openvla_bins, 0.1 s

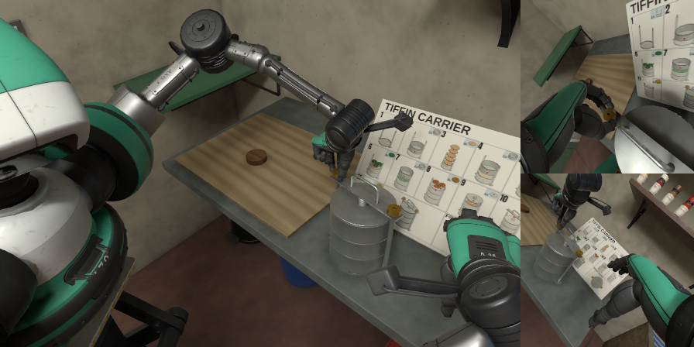R 265 128 498, 23 50 83, 30 -85 43, 96, tips 15 -12 123, 21 106 124, 4 106 125, -13 107 122, -28 104 102. L 176 -4 806, 10 77 63, 10 63 -77, 18, tips 15 -31 124, 24 -63 125, 6 -64 125, -10 -40 63, -21 -39 56. Base. Camera 706, -10 -79 -60

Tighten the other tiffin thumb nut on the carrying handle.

128 128 128 128 128 128 255 128 128 128 128 128 128 128 128 128 128 128 128 128 128 128 128 128 128 131 153 147 6 128 127 128 128 129 128 128 129 128 128 128 128 128 128 127 128 128 128
